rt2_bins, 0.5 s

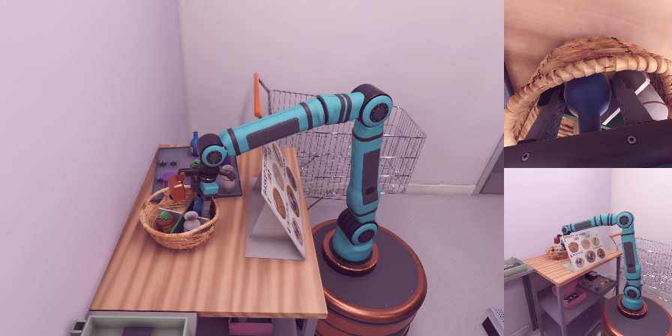R 556 476 918, 13 16 -98, -79 61 -1, 60. Base. Camera 50 1181 1692, 34 -74 -58, -90 -43 3

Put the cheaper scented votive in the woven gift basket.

0 140 118 190 132 125 123 103 128 128 128
